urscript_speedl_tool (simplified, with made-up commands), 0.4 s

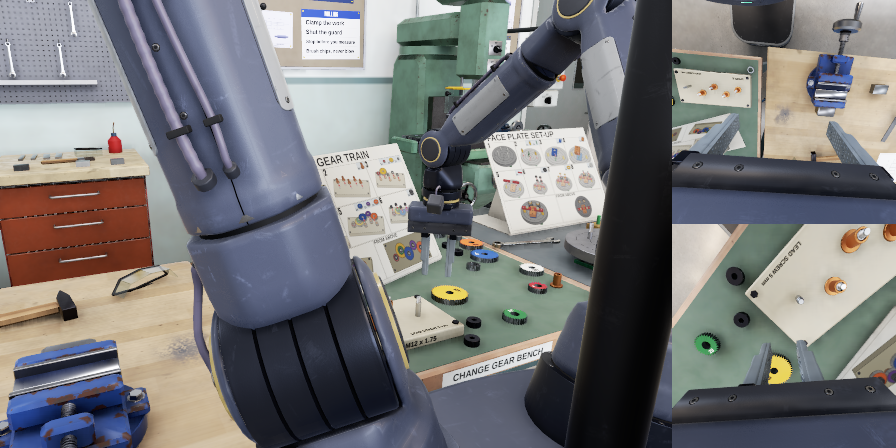R 189 352 891, 0 100 0, -98 0 22, 31. L -160 32 624, 0 100 0, -90 0 -45, 110. Base. Camera 449, 0 29 96, 100 -1 0

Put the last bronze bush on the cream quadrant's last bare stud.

right: speedl(in_tool([-0.145, -0.177, 0.020, -0.01, 0.01, -0.04]), a=5)
right: rq_move(184)
left: speedl(in_tool([0.000, -0.001, 0.000, 0.00, 0.00, 0.00]), a=5)
left: rq_move(0)
set_base([0.000, 0.000, 0.000])
